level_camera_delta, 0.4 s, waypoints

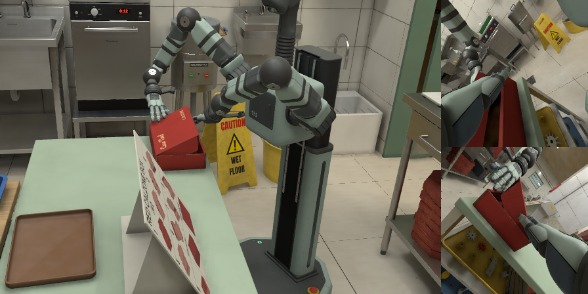R -196 782 1777, 6 95 -32, 20 -32 -93, 29, tips 47 87 63, 26 127 72, 5 131 82, -15 122 82. L -10 768 1655, -4 99 10, 48 10 -87, 23, tips 47 -87 63, 22 -121 81, 4 -124 91, -16 -120 82. Base. Camera 1674, 2 44 90, 100 -5 0

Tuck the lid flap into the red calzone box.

R499514502507500502485t500500500i501473526m499495505r500500500 L502503501502499502502t501500500i500500500m500494493r498492487 B500500500
